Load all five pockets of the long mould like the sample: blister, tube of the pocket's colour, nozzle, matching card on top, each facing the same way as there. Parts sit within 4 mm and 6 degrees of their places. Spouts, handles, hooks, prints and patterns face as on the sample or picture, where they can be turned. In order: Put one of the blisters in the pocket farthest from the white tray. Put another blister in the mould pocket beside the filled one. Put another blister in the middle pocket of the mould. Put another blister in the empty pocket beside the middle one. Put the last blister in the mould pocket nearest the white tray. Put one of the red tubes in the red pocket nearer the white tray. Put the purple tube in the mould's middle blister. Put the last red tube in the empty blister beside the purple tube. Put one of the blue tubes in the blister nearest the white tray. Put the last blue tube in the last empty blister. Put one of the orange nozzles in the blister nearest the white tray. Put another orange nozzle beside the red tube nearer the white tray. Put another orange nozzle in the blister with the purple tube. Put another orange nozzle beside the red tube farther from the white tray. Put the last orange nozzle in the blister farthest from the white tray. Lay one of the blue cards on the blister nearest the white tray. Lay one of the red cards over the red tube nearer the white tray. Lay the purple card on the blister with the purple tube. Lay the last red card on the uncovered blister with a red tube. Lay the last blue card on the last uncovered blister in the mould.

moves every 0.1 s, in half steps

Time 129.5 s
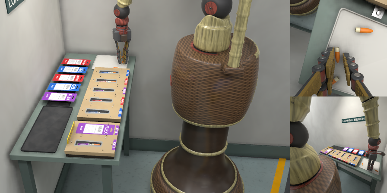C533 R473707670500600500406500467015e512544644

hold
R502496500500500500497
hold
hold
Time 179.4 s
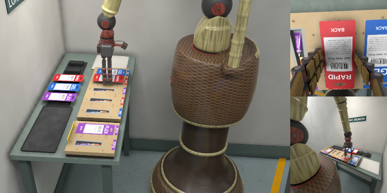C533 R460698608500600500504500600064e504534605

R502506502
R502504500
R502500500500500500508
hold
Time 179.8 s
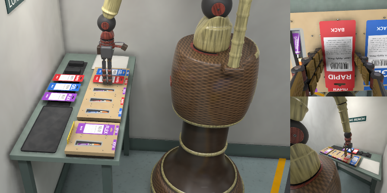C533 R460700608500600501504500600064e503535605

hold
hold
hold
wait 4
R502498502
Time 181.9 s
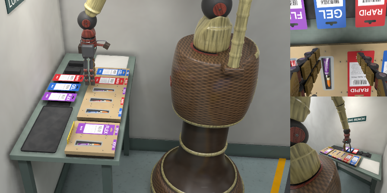C533 R439693594501600500504500600075e498537597

R418496443
R420496443
R420498445500500502500
R428498450
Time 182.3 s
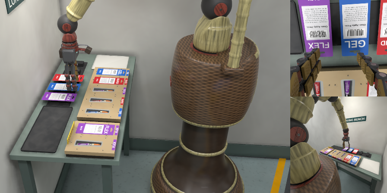C533 R421693581500600500504500600075e490545590

R437500456
R451504468
R465510477
R478510485
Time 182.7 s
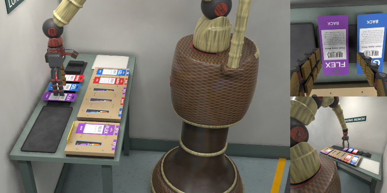C533 R409694573500600500504499600075e485553585

R488506494
Re482512495
R502498500
hold
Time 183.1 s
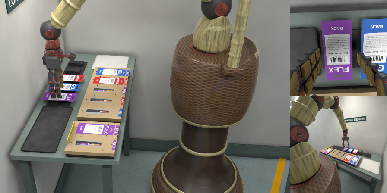C533 R407696572500600500504500600075e484554585

hold
R500504500
R500512500
R502522500
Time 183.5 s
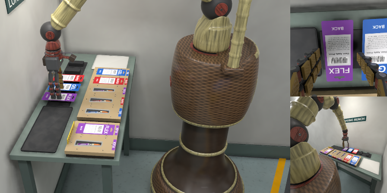C533 R407697571500600500504500600075e483556584

R502524500
R502518502
R502508502
hold
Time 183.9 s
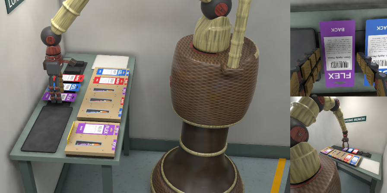C533 R407702571500600500504500600075e482559584

hold
R502496502500500500488
hold
hold
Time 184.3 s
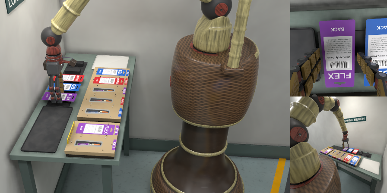C533 R407702571500600500504500600075e482559584

hold
hold
hold
hold
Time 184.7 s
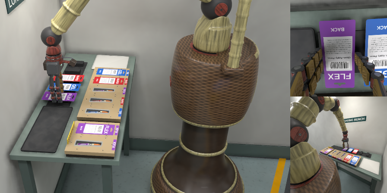C533 R407702571500600500504500600065e482559584

hold
R504488502
R508478502
R524462509
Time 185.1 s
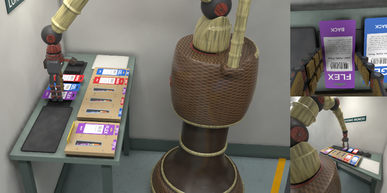C533 R408700571500600500504500600064e482557584

R544454513
R567458520
R587470527
R597484531
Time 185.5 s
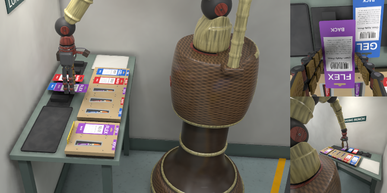C533 R424692576499600500504500600064e491545587

R599494531
R601498529
R601498529
R593500527
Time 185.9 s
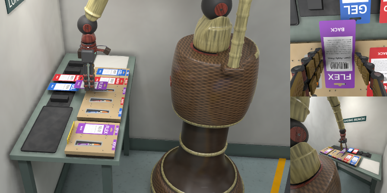C533 R445692582499600500504500600064e500535590

R581504525
R563512520
R550518516
R532516509
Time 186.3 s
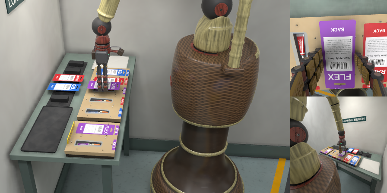C533 R457696586500600500504500600064e504533592

R518510507
R510504504
hold
hold
R502500502
